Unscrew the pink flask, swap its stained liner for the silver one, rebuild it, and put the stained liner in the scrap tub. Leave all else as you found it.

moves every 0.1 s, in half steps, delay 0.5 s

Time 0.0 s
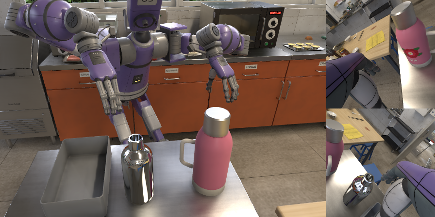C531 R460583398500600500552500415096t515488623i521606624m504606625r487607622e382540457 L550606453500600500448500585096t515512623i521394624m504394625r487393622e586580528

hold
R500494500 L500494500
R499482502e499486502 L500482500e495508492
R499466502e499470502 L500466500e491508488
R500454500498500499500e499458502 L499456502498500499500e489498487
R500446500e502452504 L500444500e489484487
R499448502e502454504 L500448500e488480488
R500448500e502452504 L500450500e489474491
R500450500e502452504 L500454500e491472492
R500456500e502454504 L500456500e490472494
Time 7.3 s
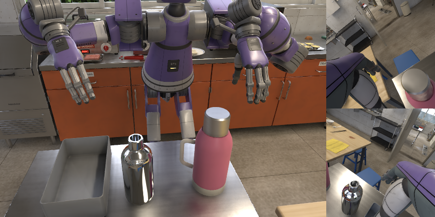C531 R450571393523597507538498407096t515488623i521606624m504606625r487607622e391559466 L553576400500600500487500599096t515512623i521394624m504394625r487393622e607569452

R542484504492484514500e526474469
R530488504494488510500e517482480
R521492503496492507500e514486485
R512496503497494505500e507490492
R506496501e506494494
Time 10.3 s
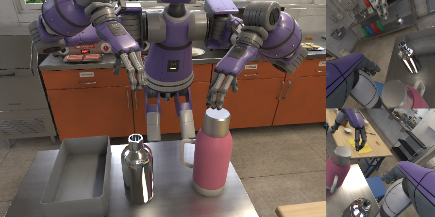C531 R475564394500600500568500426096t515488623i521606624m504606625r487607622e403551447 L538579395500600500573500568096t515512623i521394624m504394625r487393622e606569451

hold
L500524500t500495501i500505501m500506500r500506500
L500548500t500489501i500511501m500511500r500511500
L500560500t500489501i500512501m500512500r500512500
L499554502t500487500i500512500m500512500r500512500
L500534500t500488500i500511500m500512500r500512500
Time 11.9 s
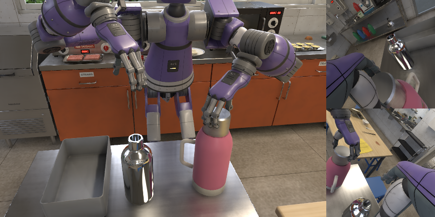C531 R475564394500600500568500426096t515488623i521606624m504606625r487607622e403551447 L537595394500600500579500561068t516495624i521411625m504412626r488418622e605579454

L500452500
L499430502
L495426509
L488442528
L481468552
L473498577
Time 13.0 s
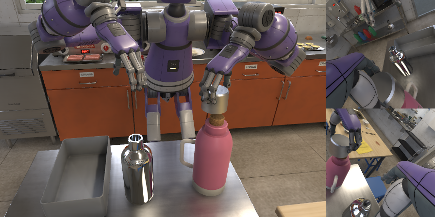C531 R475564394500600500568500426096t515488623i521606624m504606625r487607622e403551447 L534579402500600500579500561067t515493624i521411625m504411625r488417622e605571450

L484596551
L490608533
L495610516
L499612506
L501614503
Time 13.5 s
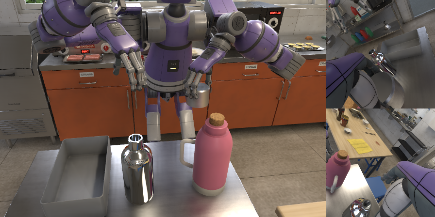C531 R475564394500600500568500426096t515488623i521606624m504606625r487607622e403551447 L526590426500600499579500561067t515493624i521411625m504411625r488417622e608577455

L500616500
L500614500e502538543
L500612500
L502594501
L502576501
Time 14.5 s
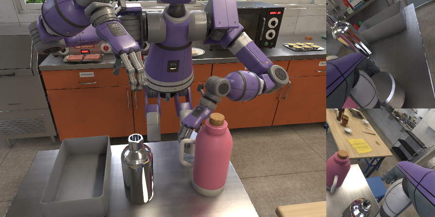C531 R475564394500600500568500426096t515488623i521606624m504606625r487607622e403551447 L524645432500600500579500561067t515493624i521411625m504411625r488417622e611602478

L500502500501500498500t502479498i499513500m501508499
Lt502484500i499506499m501505499r500499500
Lt500503502i499487496m501492498r500491499
Lt506529493i500474490m500478494r500478496
Lt502540486i500463484m500467489r500467491
Lt500535484m500468486r500467488
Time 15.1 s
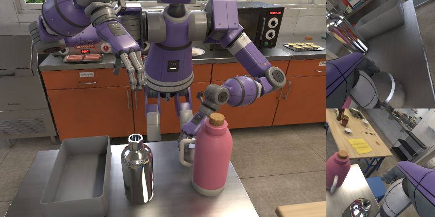C531 R475564394500600500568500426096t515488623i521606624m504606625r487607622e403551447 L524651432500600500579500561067t515493624i521411625m504411625r488417622e610605481

Lt496519487i500484490r500473486
Lt497508492m500491494r500484490
Lm500496497
R503500499500502500500t500502501i500498501m500497500r500497500 L500496500t499498502i500503503m500502503r500502503
R512504500500508500500t500504501m500499500r500495500 L500476500t500495504i500505504m500504504
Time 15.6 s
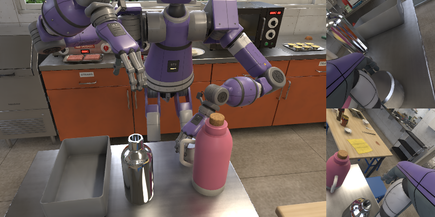C531 R475564394500600500568500426096t515488623i521606624m504606625r487607622e403551447 L524652432501600500579500561096t519516621i521386617m504391620r488397618e610605480

R522508502500516500500t500519504i500490503m500494501 L501454498t500495504i500504504m500505504
R534510502500526500500t500502501i500497501m500497500 L507444497501498503500t500498500i500501500m500501500r500502502
R545512499500532500500t500513502i500493502m500496500 L511448497500494507500t500495503i500503501m500502500
R553514501500536500500t500493498i500503499m500500499 L523462500501486514500t500500501i501500500m500499500
R553516501500538500500t500504501i499500500m500499500 L534478502501478522500t500497501i500503502m500502501r500501500
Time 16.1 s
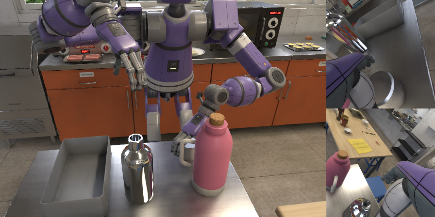C531 R476564393500600500567500426096t515488623i521605624m504606625r487606622e403551447 L524651432500600500579500561096t515536607i521371607m504371609r487370605e610605480

R553514501500540500500t500512502i500496501m500496501 L545490506503474527500t500493504i500506504m500504502
R553514501500540500500t500518502i500493502m500495501 L549496511502472529500t500502499i500500501m500501501
R553514501500538500500t500512501i500495501 L551498512502472529500t500501500i500498499
R553514501500538500500t500484497i500507498m500504499e565486462 L549498511502472529500t500496503i500501501m500501501
R553514501500538500500e570480465 L550498506502472529500t500502499i500499500m500499500
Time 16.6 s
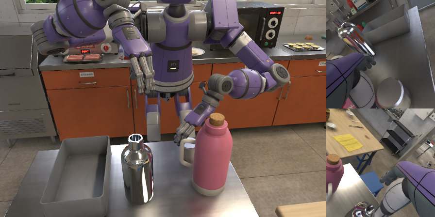C531 R485567394500600500549500413084t515500626i521598627m504601625r487602622e409550441 L526640432495600500576503565096t515529612i521376611m504375612r488375610e613601480

R553514501500538500500i500507498e567474470 L547500502502472529500i500499500
R553516501500538500500e574466474 L548500498502472532500m500498499
R553516501500538500500e572462477 L545500494502472532500
R553512501500538500500 L543498491502472529500
R551518500500538500500 L542500492502472529500
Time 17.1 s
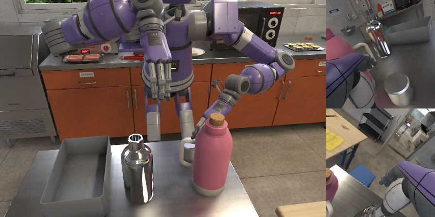C531 R498571394500600500516500401070t515510627i521594627m504597626r487602622e424548430 L537638434471596498555519581096t515528613i521377612m504377614r488375609e625593499

R551514500500538500500e579460493 L542498488502472529500e499498530
R553516501500538500500e579450500 L542500488502472529500e491510543
R553512501499538502500e580460503 L540498487502472529500
R553514501500538500500e587470505 L540500487502470529500
R551518500500540500500e585478509 L540504487503470530500
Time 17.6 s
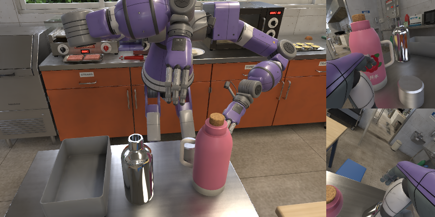C531 R512575394500600500482500402093t515493625i521601625m504601625r487602622e442540424 L548637433448585489527528592096t515530612i521376613m504376613r488375609e630585512

R551514500498538499500e583484512 L540500487503472530500
R547520500498534499500e577498511 L539500486502472529500
R539530500500528500500e564520505 L537502485502472529500
R527538502500520500500e546526501 L532504482502472529500
R516542500500510500500 L527510479502472529500
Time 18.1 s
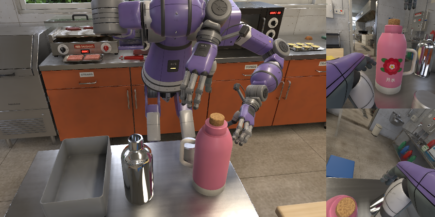C531 R525579394499600501450500414094t515493624i521601625m504601625r487602622e463532423 L558636429432569475495530595096t515530612i521376612m504375613r488375609e628588524

R505530499500504500500 L514516473501474526500
L501524468502478520500
L477536461502486513500
L453546454500492507500
R500500500 L436556448
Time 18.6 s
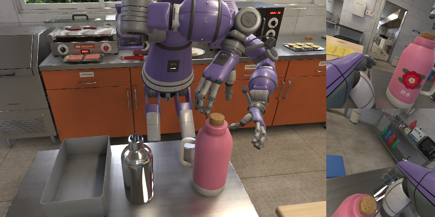C531 R536585394500600500428500431094t515493624i521601625m504601625r487602622e481533425 L568635425425551458465523591096t515530612i521376612m504375613r488375609e620596533

L428562446
L439552454
L457536467
L478518482
L491508495
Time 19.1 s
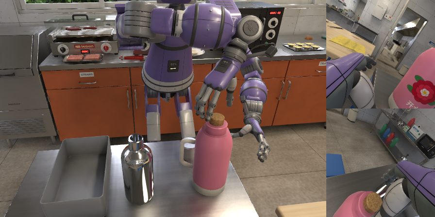C531 R537589394500600500426500432094t515493624i521601625m504601625r487602622e482535425 L565642415425539447448515584096t515530612i521376612m504375613r488375609e606613532

hold
hold
hold
hold
R500526500t500505500i500494500m500494500r500495500 L484500488
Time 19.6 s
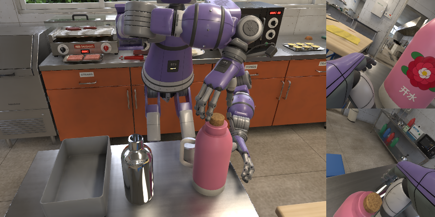C531 R537589394500600500426500432094t515493624i521601625m504601625r487602622e482535425 L552654405425539446448514584096t515530612i521376612m504375613r488375609e593624521

R500552500t500510500i500489500m500488500r500489500 L468502476
R500566500t500511500i500489500m500488500r500488500 L451506464
R498560499t500510499i500490499m500488500r500488500e501546491 L445508460
R500536500t500510500i500489500m500488500r500488500e497536493 L449506465
Rt500511500i500488500m500488500r500488500e498522496 L460504474
Rt500512500m500488500r500488500 L479502485
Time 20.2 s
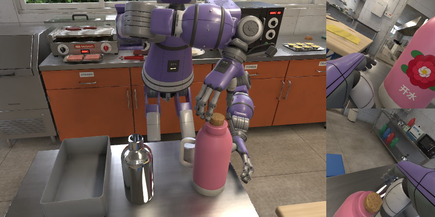C531 R537590394500600500426500432091t515494625i521600626m504601625r488601622e482536425 L551654404425539446447515584096t515530612i521376612m504375613r488375609e592624521

Rt500507500i500496500m500499500r500497500
Rt501526496i500488498m500495498
Rt503543489i500478496m500490497
Rt504546486i499473494m501486496
Rt504546485i499470493m501482496r500499500
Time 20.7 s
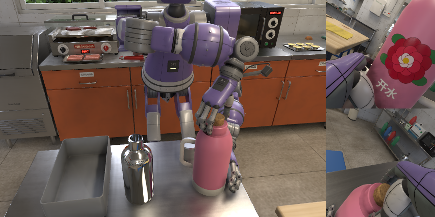C531 R537602394500600500426500432059t515509625i521583625m504582625r488581622e482545423 L539655396425539446448515584096t515530612i521376612m504375613r488375609e580630513

Ri499469493r500497500
hold
hold
hold
Lt492499501m500506507r499506506
Lt485489506m500511507r499512507
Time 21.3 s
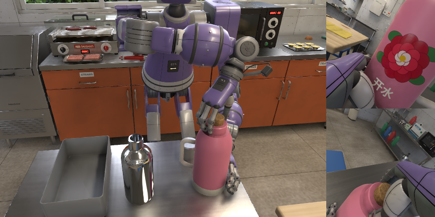C531 R537602394500600500426500432055t516513624i521583625m504583625r488577622e482545423 L538655395425539446447514584096t515530612i521376612m504375613r488375609e579630512

Lt486480509m499516506r499518507
Lt490475508m499518505r498519506
Lt498468506m499516504r498519504
L501500498t501455505m500514504r499517503
Lt498451502m500516502r500519502
Lt495454502
Rt501545485 Lt494456502m500518502
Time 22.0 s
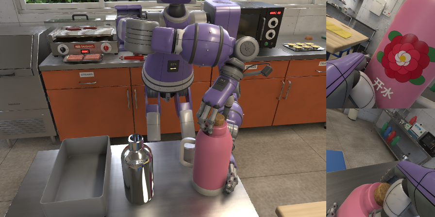C531 R537602394500600500426500432055t516513624i521583625m504582625r488575622e482545423 L538655395425539446447514584096t503519619i521376612m504389620r487390617e579630512

hold
hold
R500502500500490500500e493486500
R500504500500476500500e481472500
R499504502500458500500
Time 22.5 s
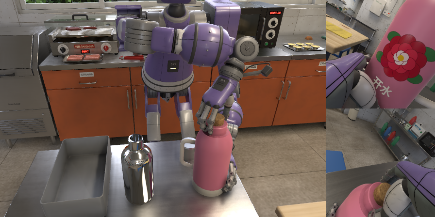C531 R537602394500600500426500432055t517513624i522583625m504582625r488575622e482545423 L538655395425539446447514584096t502511621i521376612m503391623r484396619e579630513

R499504502500440500500 L501502498500502500500
R500504500503414499500t495545485
R502502501503400499500
R501502503500430500500
R501504503498470499500
R501504503500492500500
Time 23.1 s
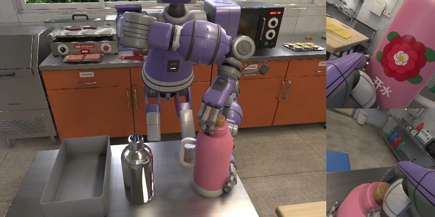C531 R537602394500600500437500422054t521513624i520583625m503581625r488575622e479541423 L538655395426539446447514583096t502511621i521376612m502391623r484396619e578630513

Rm501480495r500493499
hold
Rt502542488i499472495m501482496 Lt496467503m501514502r501514502
Rt501536491i499476496m501483497r500499500 Lt498489502m500505501r500505501
Rt501532493i499478497m501485497r501500500 L503504499t500501500m500499500r500499500
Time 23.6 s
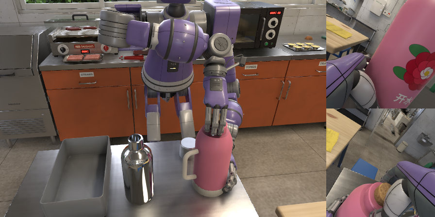C531 R537601394500600499489499401055t514513624i522583625m504583625r487576622e465540421 L538655395425539446447514584096t501510621i521376612m502391623r484396619e579630512

Rt500529494i498480497m501486497 Lt500501499i500498499m500499499r500499500
Rt501527495 L505502503t499501499i500497498m500498499r500498500
Rt501526496i498481498m500487498r500498499 L520498514t498501498i500496497m500498498r500498500
Rt501525496i498482498m500488498 L541496529t498505497i500495495m500492495r500494500
Ri499483498 L564494545t506516491m501488492r502489496
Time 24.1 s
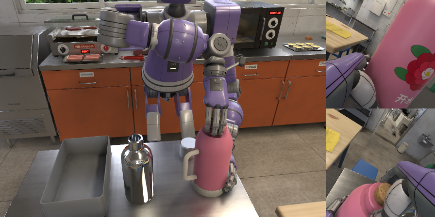C531 R537601394500600499490499400055t513513624i522583625m504583625r487574622e465540421 L538655395425539446447514584096t501511621i521376612m502390623r484395619e579630512

R501504503502492501500t502525496i499484498m500490498 L580492557t509516492r503487493
R501506503503454499500i499485498 L585488560t510511495i500500499m501494496r503486491
R499506502503412499500e420508501 L580480557t508504499i500502502r502491494
R496504500501388498500t501524496r500500501 L559460542504498500500t507501499i500504503m501499499
R496504500500386500500e420512509 L534440525509496501500t500500499i500504504
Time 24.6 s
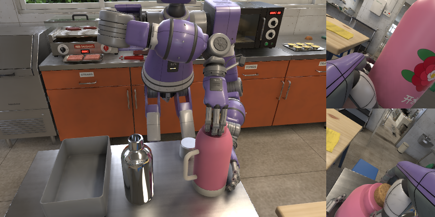C531 R537601394500600499490499400056t513511624i521582625m505582625r488574621e465540421 L542655398425539447448514584096t502514619i521372609m502387620r484392619e583629515

R498504499500396500500r500501500e441506509 L513426510509496501500t501500499i500504504
R498504499500404500500 L502418501509496501500
R497504498501412498500e476522502 L496416495511496502500e493504503
R498504496501414498500t501524497m501491499r500499500 L496418495511496502500e498502492
R499504497501416498500e507566492 L496420495511496502500i500501500e500504484
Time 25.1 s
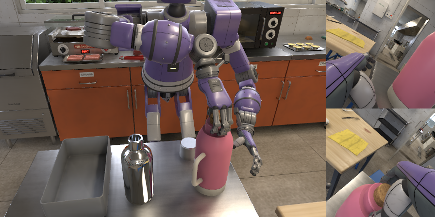C531 R537602395500600500540501409056t515511624i521582625m504582625r487573621e452541422 L561650412425540447447513584096t514530613i521372608m504376614r487375610e602617527

R501504498500412500500e529592490 L495432497509496501500e502506480
R500506500502400501500 L496438495507496500500e505502475
R500506500501408498500 L498456496e505500480
R502506501501448498500e543524495 L501478498502500501500e504500489
hold
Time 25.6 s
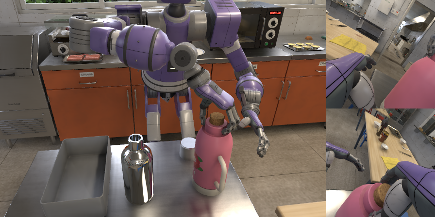C531 R537601394499600500595501469056t515510624i521582625m504581625r487574621e443545423 L563630413427544448444505583096t515530612i521376612m504376613r488375610e601617531

L500500500
hold
Rt501514499i499493499m500496499
R500504500t500501500i500499500m500499500
R500502500t500499500i500501500m500501500r500501500
